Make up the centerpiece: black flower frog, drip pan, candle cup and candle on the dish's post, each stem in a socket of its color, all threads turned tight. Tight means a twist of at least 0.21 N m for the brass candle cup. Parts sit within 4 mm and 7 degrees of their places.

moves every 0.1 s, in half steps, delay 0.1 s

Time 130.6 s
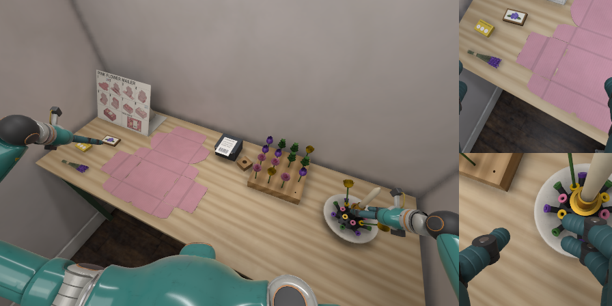C550 R605668327481581555598519506048t500467646i512532647m488532646e598620221 L365628376484576563598522498126t500575645i512426647m488426647e336621288

R436514589531482497500
R444514595532482496500
R452516598531482494500
R455520600531484494500
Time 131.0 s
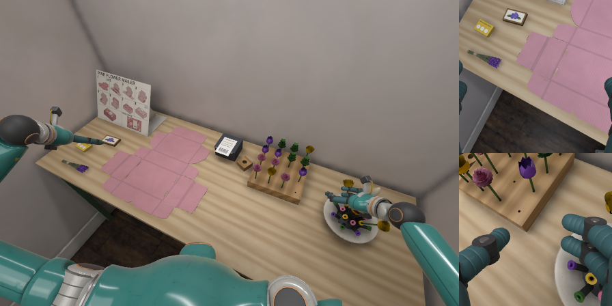C550 R591670347475568569597512523048t500467646i512532647m488532646e603621230 L365628376484576563598522498126t500575645i512426647m488426647e336621288

R458522603531488494500
R463526596526490494500
R465528585521492495500
R477524557515494496500
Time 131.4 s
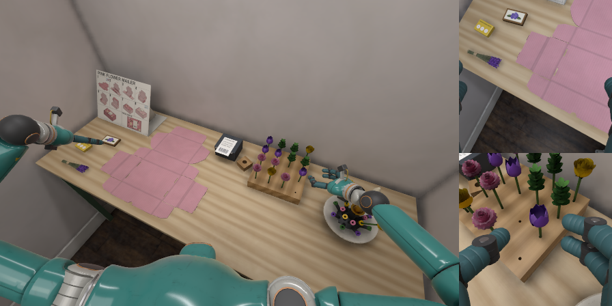C550 R582675368470554579594503533048t500467646i512532647m488532646e607620248 L365628376484576563597522498126t500575645i512426647m488426647e336621288

R491516528
R499508509503500499500
hold
hold
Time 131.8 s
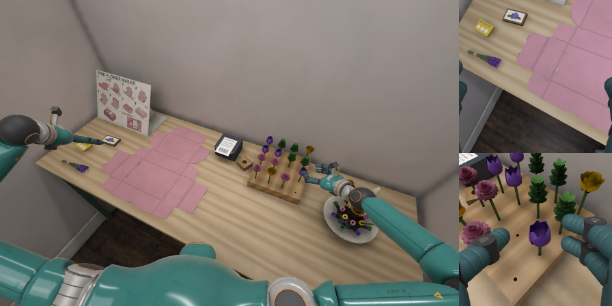C550 R580678374470550581594500535048t500467646i512532647m488532646e608619258 L365628376484576563597522498126t500575645i512426647m488426647e336621288

hold
R498508503t500505500i500495500m500495500
R497516508
R498518511502500501500t500505500i500495500m500495500
R499514512t500504499
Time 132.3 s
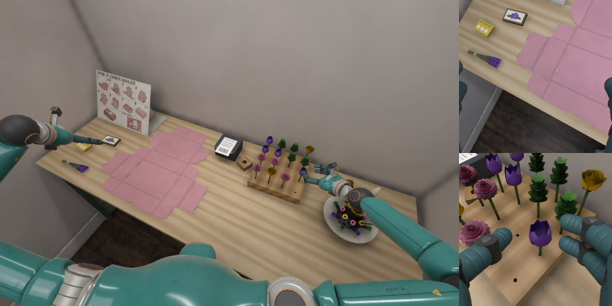C550 R580680374470551581594500535042t500470646i512529647m488529646e608619260 L365628376484576563598522498126t500575645i512426647m488426647e336621288

R499514509t500510497i500493498m500493498
R500514507t500501500i500499500m500499500
R499516509501500498500t500497501
R498518511e504508515
